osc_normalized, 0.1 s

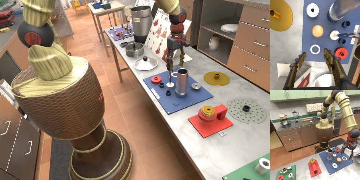R 639 195 67, -1 0 -100, -85 -53 1, 70. Base. Camera 518 -597 584, -14 75 -65, 99 6 -14

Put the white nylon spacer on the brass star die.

[-0.003, -0.001, -0.006, 0.000, 0.000, 0.000, -0.06, 0.000, 0.000, 0.000]
